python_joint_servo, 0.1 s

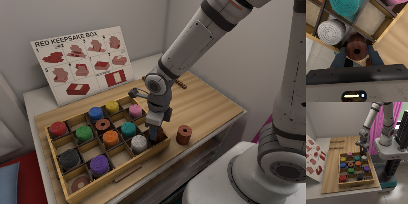R joints -27 14 137 0 29 -11, 366 154 101, -1 0 -100, 61 -79 0, 53. Torso joints 520. Base. Camera 75 399 593, 58 -44 -68, -57 -82 5
arm.servo_j([-0.465, 0.240, 2.396, 0.004, 0.510, -0.199])
arm.gripper.move(0.053)
torso.move(0.520)
base.move(0.000, 0.000, 0.000)

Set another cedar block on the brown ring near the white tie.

arm.servo_j([-0.467, 0.270, 2.406, 0.004, 0.469, -0.197])
arm.gripper.move(0.043)
